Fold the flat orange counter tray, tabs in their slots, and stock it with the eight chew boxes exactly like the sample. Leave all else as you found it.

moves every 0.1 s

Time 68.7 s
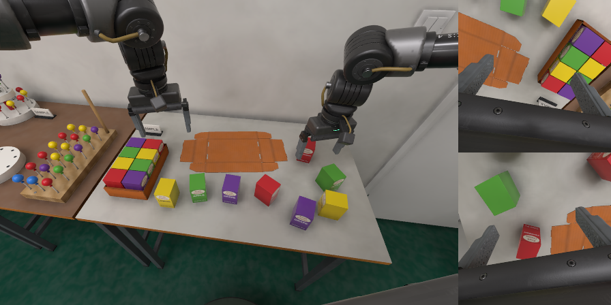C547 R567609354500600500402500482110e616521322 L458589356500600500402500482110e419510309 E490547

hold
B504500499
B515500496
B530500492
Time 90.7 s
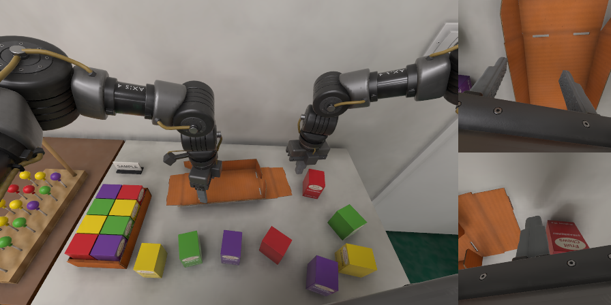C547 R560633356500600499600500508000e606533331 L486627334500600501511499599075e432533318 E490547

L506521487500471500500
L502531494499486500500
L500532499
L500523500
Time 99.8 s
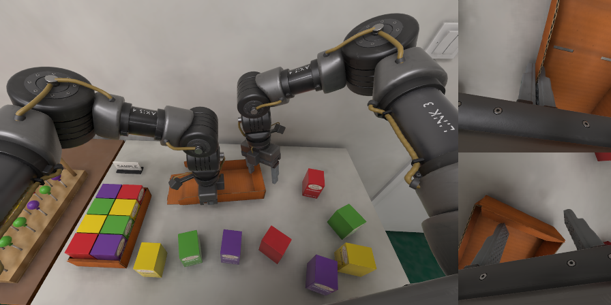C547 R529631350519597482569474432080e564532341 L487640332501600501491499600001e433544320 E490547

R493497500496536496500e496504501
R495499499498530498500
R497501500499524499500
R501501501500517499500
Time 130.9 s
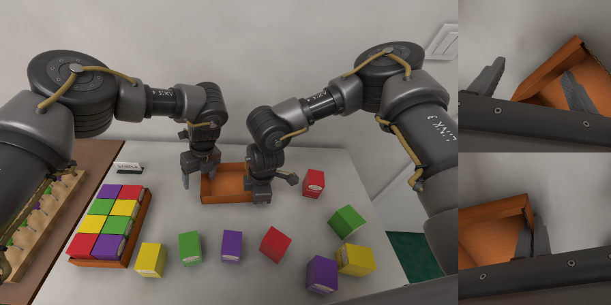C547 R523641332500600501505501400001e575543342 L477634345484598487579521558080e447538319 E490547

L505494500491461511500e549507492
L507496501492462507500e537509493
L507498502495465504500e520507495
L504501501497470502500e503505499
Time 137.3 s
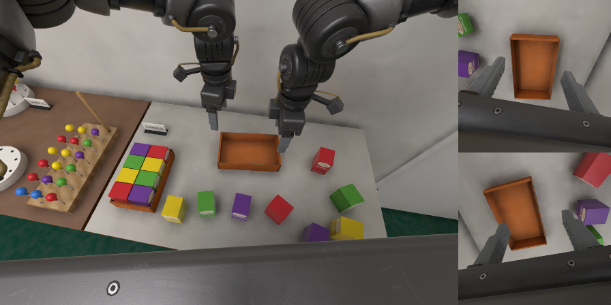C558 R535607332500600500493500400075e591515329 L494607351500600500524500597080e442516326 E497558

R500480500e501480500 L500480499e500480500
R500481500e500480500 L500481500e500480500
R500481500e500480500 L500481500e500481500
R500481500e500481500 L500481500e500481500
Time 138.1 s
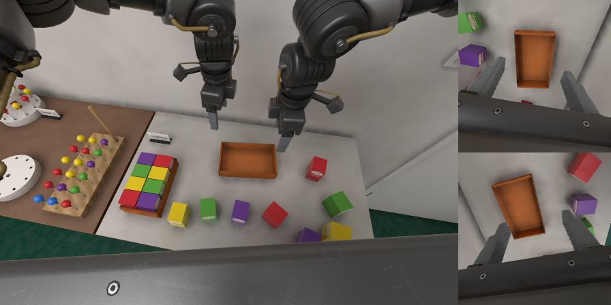C558 R535606332500600500493500400075e591515329 L494607351500600500524500597080e442515326 E497558

R500482500e501481501 L500482500e500482501
R500480500e501480500 L500480499e500479501
R500478500e501479500 L500478500e500478500
R500479500e501479500 L499479500e500479500
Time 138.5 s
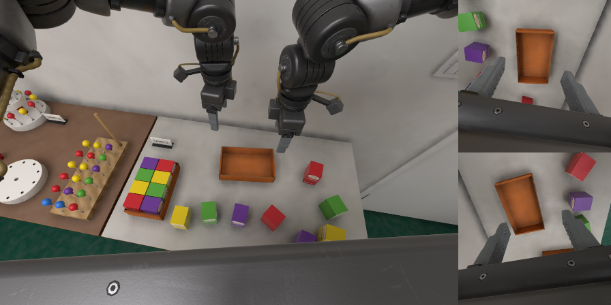C558 R535607332500600500493500400075e591515329 L494607351500600500524500597080e442516326 E497558

R500482500e500481501 L500482499e500481501
R500486500e500483502 L500486499e500483502
R500490500e500488501 L500491500
hold
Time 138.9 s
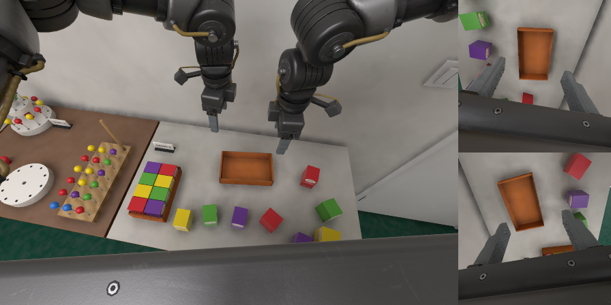C558 R535609332500600500493500400075e591517330 L494609351500600500524500597080e442517326 E497558

hold
hold
hold
hold
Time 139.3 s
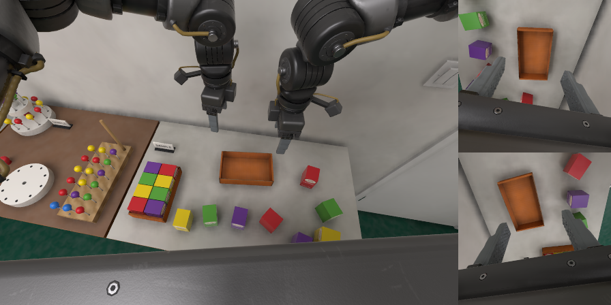C558 R535609332500600500493500400075e591516330 L494609351500600500524500597080e442517326 E497558

B498500493
B494500477
L501499499 B490500459
R503499497 L504498498 B488501448
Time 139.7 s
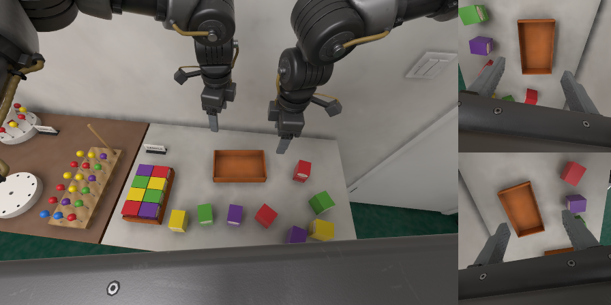C558 R536609332501600500493500400075e590516331 L494609350501600499524501597080e441517325 E497558

R504499497500501501500 B488501449
B490500460
R498500500500500500500 B495500479
L494501502
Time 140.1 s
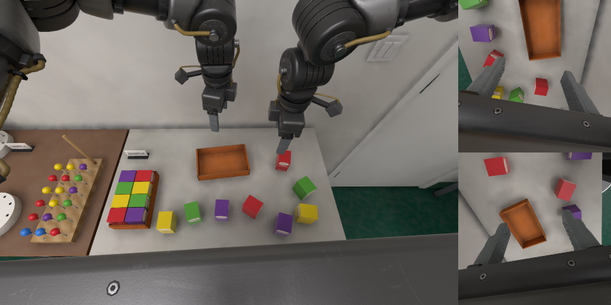C558 R535608332500600501492500400075e590517331 L494608351500600500524500597080e441517327 E497558

R493500503
L496501502
R501500500
hold
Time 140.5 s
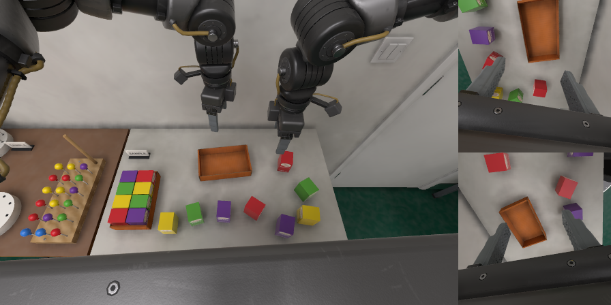C558 R535609332500600500492500400075e592516329 L494609351500600499524500597080e442517326 E497558

hold
hold
hold
hold
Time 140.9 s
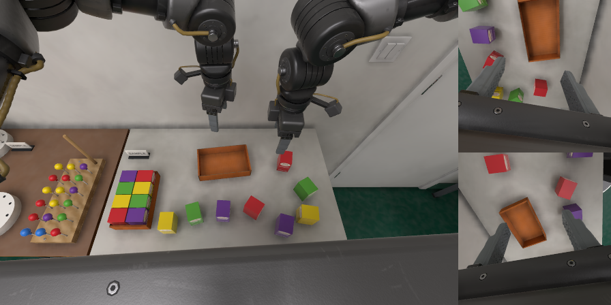C558 R535609332500600500492500400075e592516330 L494609351500600500524500597080e442517326 E497558

hold
R503508493500501500509 L499506493500499500504
R506518486 L495514486500497500500
R509532476500502500500 L488526476500495500500
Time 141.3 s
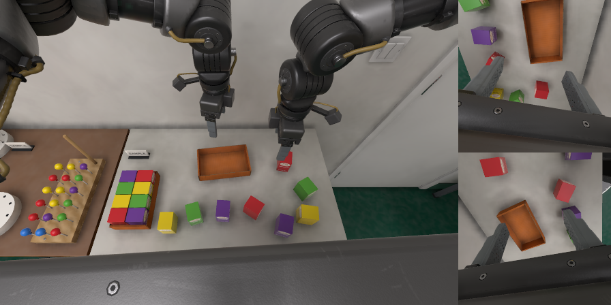C558 R536613329500600500491500400084e591519331 L492612347500600500522500598084e440519327 E497558

R510542469500504500500 L483536468500493500500
R511549463500505500500 L481542463500491500500
R513550462500506500500e496544508 L481543461500489500500
R514550461500507500500e496545507 L482542461500486500500
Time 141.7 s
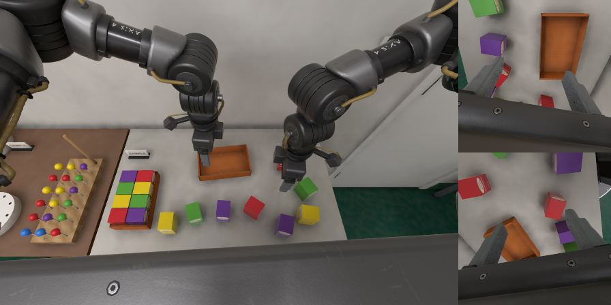C558 R542633314500600500484500401084e592535334 L485629332500600500508500600084e432530329 E497558

R514549462500508501500 L482542461500484500500
R513549463500507501500 L482543461500483500500
R512548464500507500500 L481543461500483500500e492537501
R511544467500505500500 L482541463500484500500e495536499
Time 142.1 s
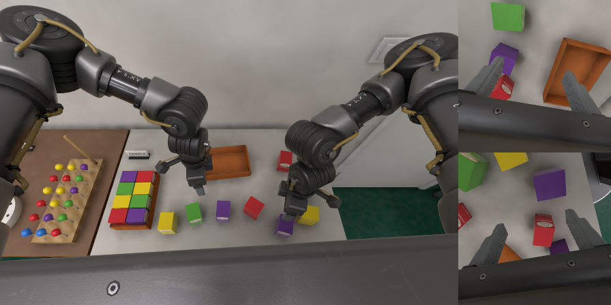C558 R547653299500600500474500404084e590556334 L478647317500600501484499599084e428545330 E497558

R510538471500503500500 L483539464499487500500e494537498
R508528478500502500500 L484536467499491500500e495537496
R505518485 L486532470500494500500
R502508493 L490523479500496500500
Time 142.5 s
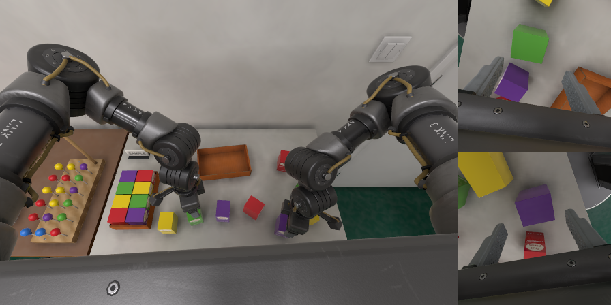C558 R549663291500600500471500404084e590571331 L472661304500600500472500596084e425559329 E497558

R501503498 L493515486
L497507494
L499502498
hold
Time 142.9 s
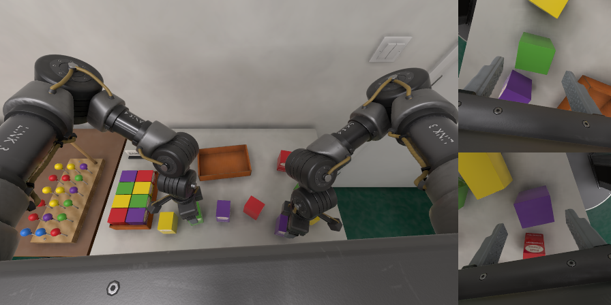C558 R550664291500600500471500404084e591572331 L470664301500600500471500596084e425564328 E497558

hold
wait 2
L499499498
hold
hold
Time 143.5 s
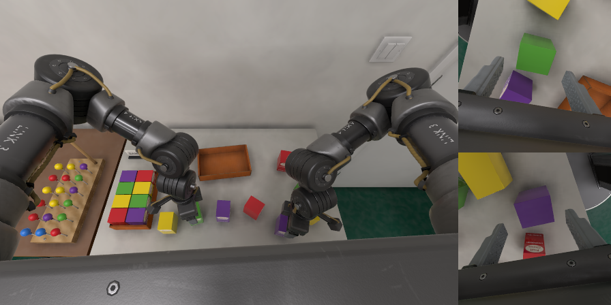C558 R550664291500600500471500404084e591572331 L470663301500600500471500596084e425564328 E497558

hold
R500503500
R500508500
R500516500
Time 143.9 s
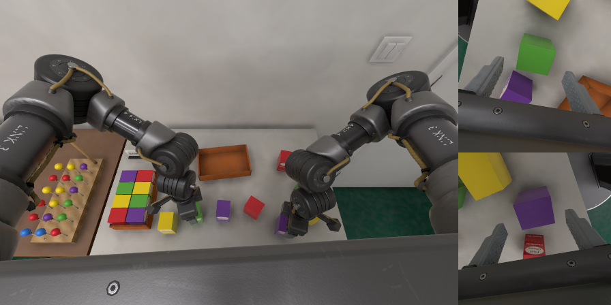C558 R550666291500600500471500404084e591573330 L470663301500600500471500596084e425564328 E497558

R500522500500499500500
R500525499
R500523499500499500500
R500517500
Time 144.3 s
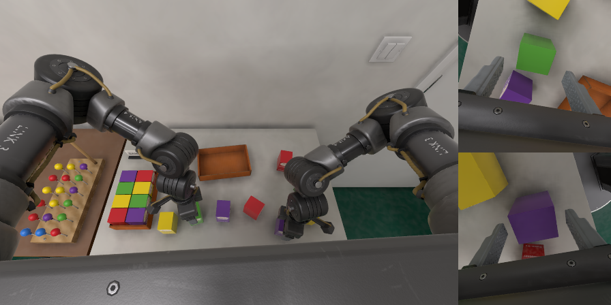C558 R549676291500600500473500404084e594581327 L470663301500600500471500596084e425564328 E497558

R500510500
R500504500
hold
hold
R500500500500499500471
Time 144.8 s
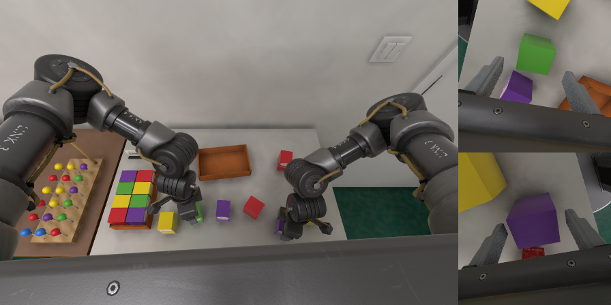C558 R550677291500600500473500404084e595583325 L470663301500600500471500596084e425564328 E497558

hold
R500500500500500500500
hold
hold
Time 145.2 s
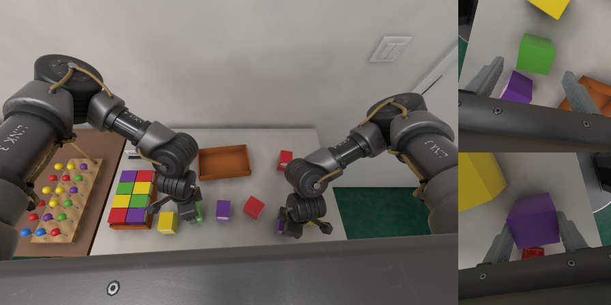C558 R550677291500600500473500404058e595583325 L470663301500600500471500596084e425564328 E497558

hold
R499498501
R497492505500497500500
R493482512500493500500e491481511
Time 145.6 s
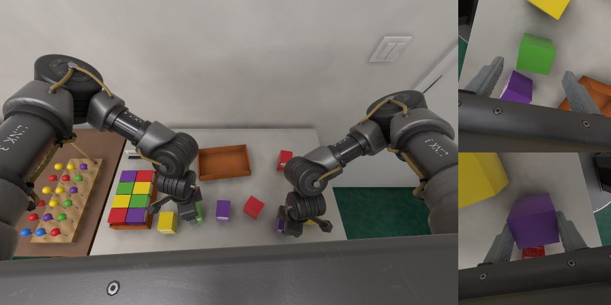C558 R549675292500600500476500403057e595582326 L470663301500600500471500596084e424564328 E497558

R488469522500487500500e486466517
R484458531500483500500e485453520
R481456536500483500500
R480460539500484500500
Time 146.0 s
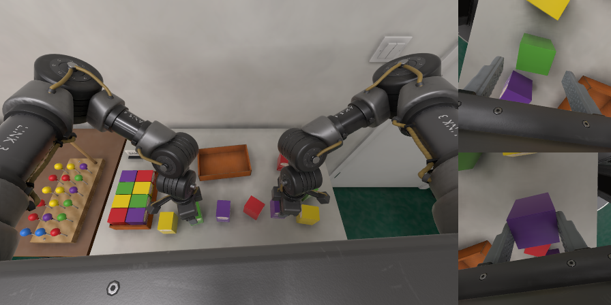C558 R543659305500600500497500400057e590566333 L470663301500600500471500596084e425563328 E497558

R477469544500487500500
R475479548500491500500
R473489552500495500500
R471496555500497500500e479489505
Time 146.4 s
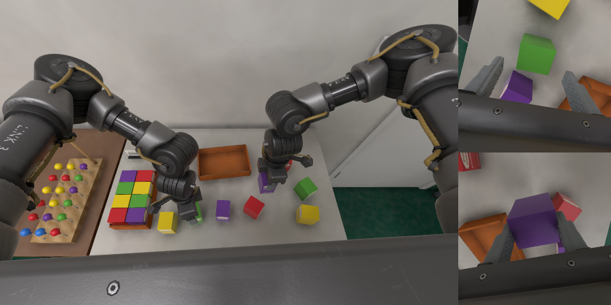C558 R532652324500600499509499400057e585554336 L470663301500600500471500596084e425563328 E497558

R470500557e474492505
R470500557501499500500e469494505
R471501555501499500500
R472505553
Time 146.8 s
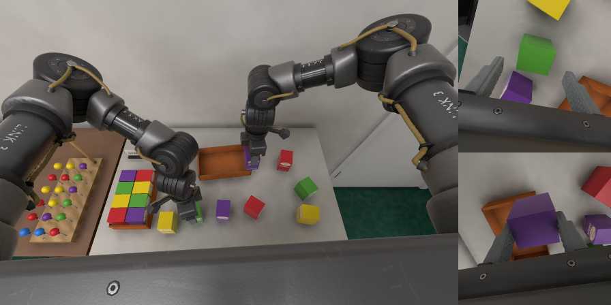C558 R520651347500600499511499401057e573551338 L470662301500600500471500596084e425563328 E497558

R474511550501499500500
R478518543
R484517532
R490513521
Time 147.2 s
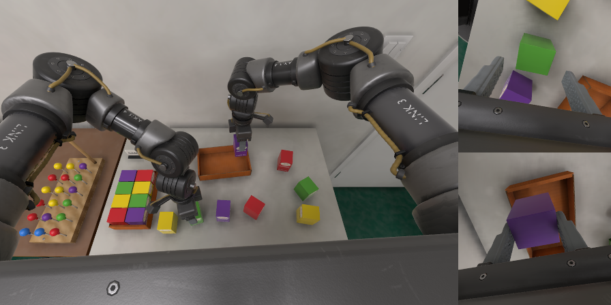C558 R512657363500600499512499401057e558556337 L470662301500600500471500596084e425563328 E497558

R496507509
R499503503
hold
hold
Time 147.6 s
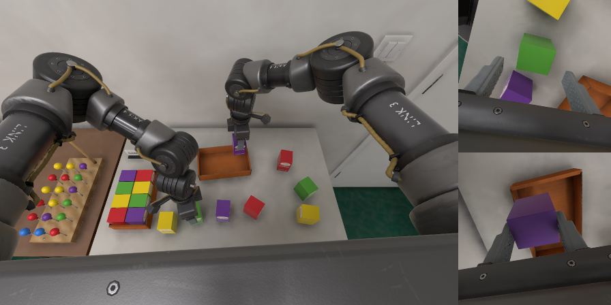C558 R511659365500600500512500401057e555558337 L470662301500600500471500596084e425563329 E497558

hold
R501503499500500501500 L500504500
R501506499 L500509500
R503511499500501501500 L500516500
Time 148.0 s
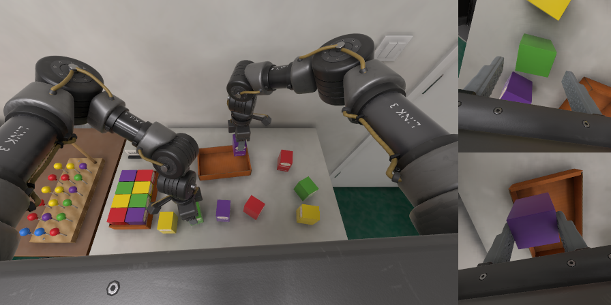C558 R511661365499600500512500401057e556559337 L470665301500600500471500596084e425564328 E497558

R503514500500501501500 L501522500
R503517501 L500525500
R502517501e495510497 L500523500
R502517501e494510497 L500517500500501500500
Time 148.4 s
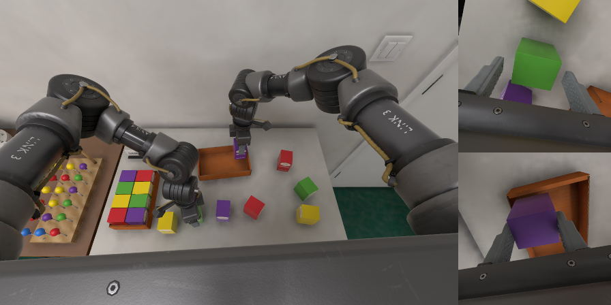C558 R513668365499600500511500401057e556564335 L470675301500600500471500596084e424573326 E497558

R502517502e495511496 L500510500
R502518502e495513496 L501505499
R502516503 L501501500
R502512502
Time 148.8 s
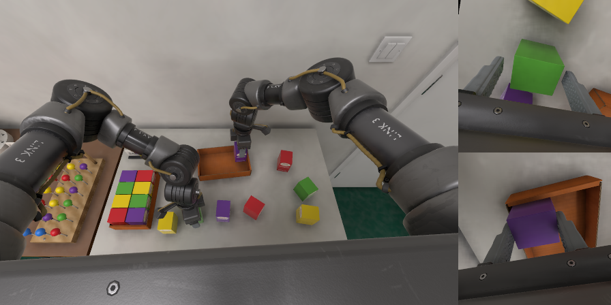C558 R513675366499600500511500401057e553569334 L470677301500600500472500596084e424575325 E497558

R502508502
hold
R500501500
hold
hold
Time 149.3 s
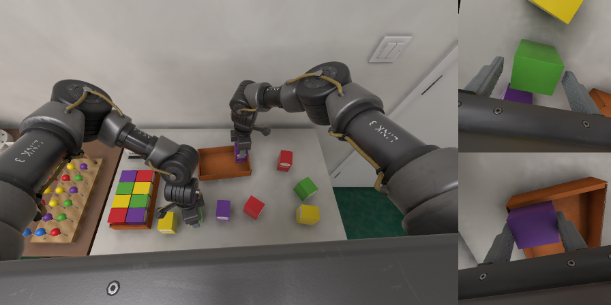C558 R514677366499600500511500401057e552571334 L471677301500600500472500596084e424575325 E497558

R500500500500500500517 L500500500500500500471
hold
hold
hold
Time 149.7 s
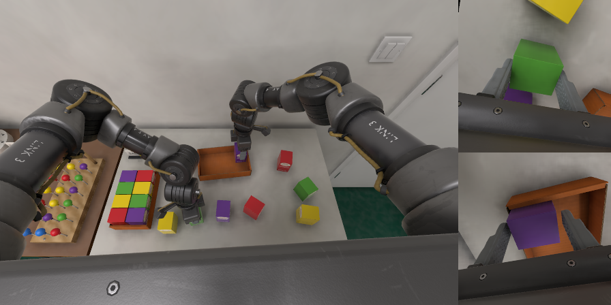C558 R514677367499600500511500401074e552571334 L471677301500600500472500596057e424575325 E497558

hold
hold
R500497500
R500486500
R501473500 L500499501
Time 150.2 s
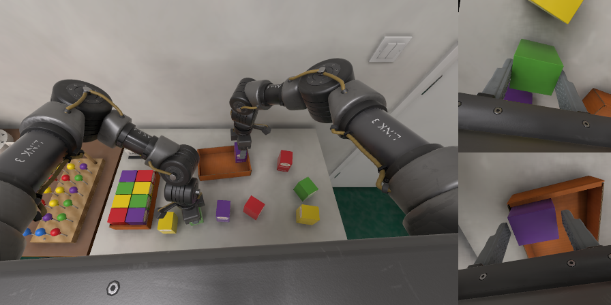C558 R514673366499600500511500401074e553569334 L471677301500600500472500596057e424575325 E497558

R502469498 L502493505
R505473494500498500500 L505484511
R516482482500493500500 L510471520501501500500e508470509
R528489468500487500500 L514460528500502500500e510460510
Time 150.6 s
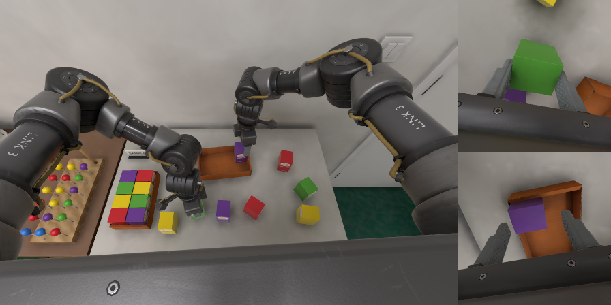C558 R518664362499600500517501401074e562561337 L473669307500600500473500596057e426569327 E497558

R537495458500481500500 L517454534500502500500e510455509
R540498455500477500500 L519457536500502500500
R539500454499474500500e540489497 L519467540500503500500
R539500454499472500500e538491495 L520478545500504500500
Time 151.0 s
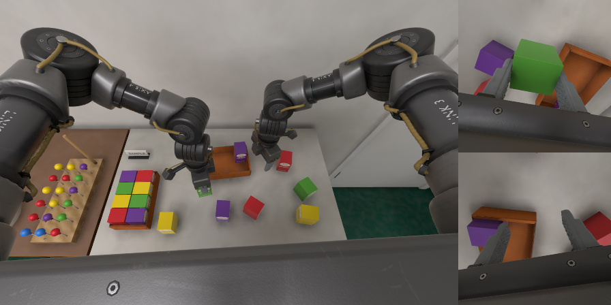C558 R533663344499600500548501412074e580556337 L480654323500600500476500597057e428553330 E497558

R538500454500470500500e542500491 L523489550500505500500
R540500454500468499500e545506488 L525496554500506500500
R541501454500468499500 L527499555501506500500
R540501454499469500500e541510483 L526501553501505500500
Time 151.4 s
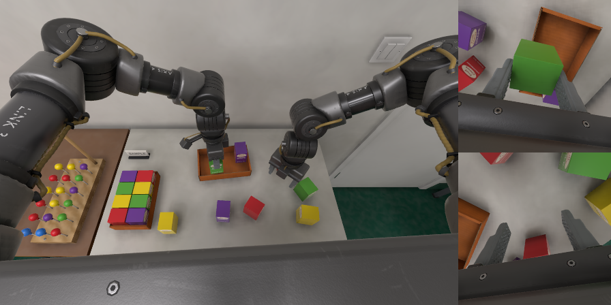C558 R550663325499600501581501442074e597557332 L491652344500600500484500599057e439550330 E497558

R539500454499470500500e543511480 L524504550501504500500
R538500455500471499500e546516476 L521506547501503500500
R537501457500475499500e542516474 L517505537501502500500
R535503459500481499500e537513475 L511505525
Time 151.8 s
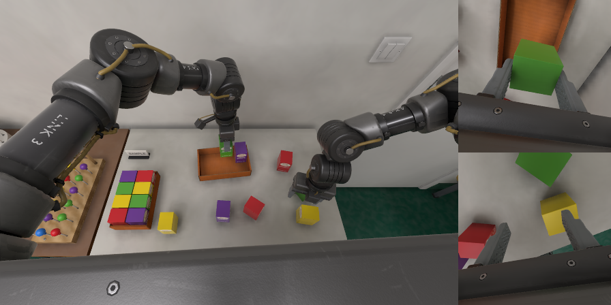C558 R565663307500600500597500476074e615563323 L499654361500600499488501599057e455553328 E497558

R527503469500488500500 L505503512
R517502479500493500500
R507501490e511505490
R502500496e504504495
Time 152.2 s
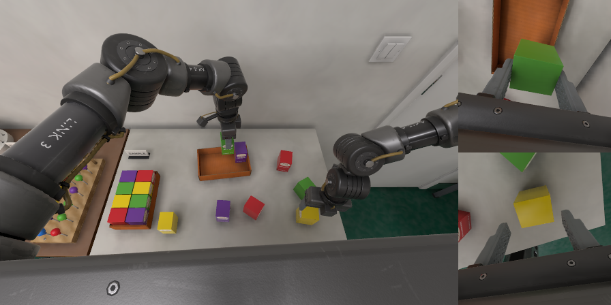C558 R571664300499600500599501485074e624565316 L499654363500600500488500599057e459555328 E497558

hold
hold
hold
R500504500500500500511 L501503500
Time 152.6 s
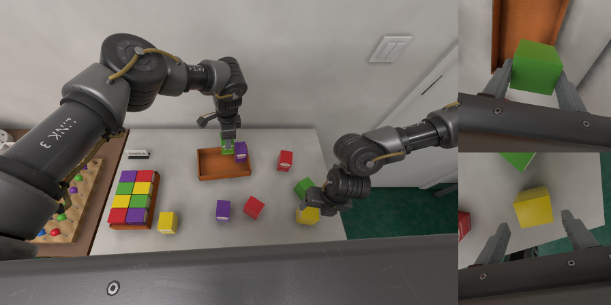C558 R571664300500600500599500485074e624565315 L499654363500600500488500599057e458554328 E497558

R499508500 L501507500500501500500
R499516500 L501513500
R500522500 L502516500e505517496
R500524500 L503518500e507522495
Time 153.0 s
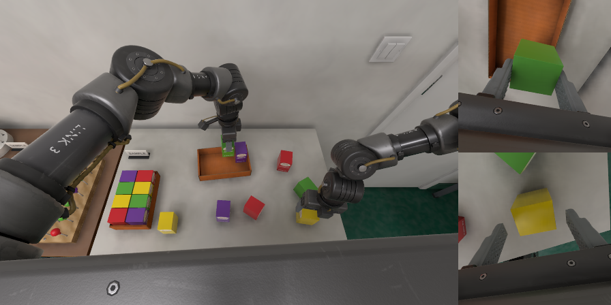C558 R572671300500600500599500485085e624570314 L500660363500600500489500599057e461559327 E497558

R500522500 L503518500
R500516500500500500500 L502518501
R500510500 L501518502
L502518502
